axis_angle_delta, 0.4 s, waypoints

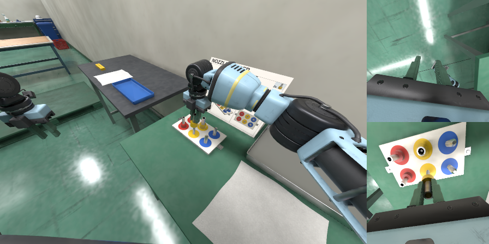R 604 -28 112, -1 0 -100, -68 -73 0, 18. L 479 543 115, -1 0 -100, 27 -96 0, 35. Base. Head 3 43. Camera 188 4 477, 73 4 -68, 5 -100 0

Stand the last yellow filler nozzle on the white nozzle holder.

right position: 0.1 -0.2 -1.0; rotation: 0.06 0.99 -0.10 0.1; gripper: 0.0
left position: 0.0 0.0 0.0
base: 0.0 0.0 0.0
